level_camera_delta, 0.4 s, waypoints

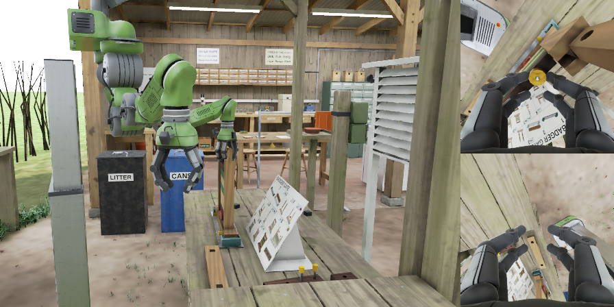R -120 227 837, 1 100 1, -99 1 16, 34, tips 19 -25 147, 18 25 147, -18 24 146, -18 -25 147. L -13 337 1721, 0 100 0, 66 0 75, 25, tips 19 21 146, 18 -21 147, -18 -19 146, -18 19 146. Base. Camera 1364, 0 18 98, 100 -1 0

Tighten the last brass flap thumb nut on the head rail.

R500500500499501500501i500500500m500500500r500501500 L491500495499570500480t500477490i500533484m500529487r500472487 B500500500
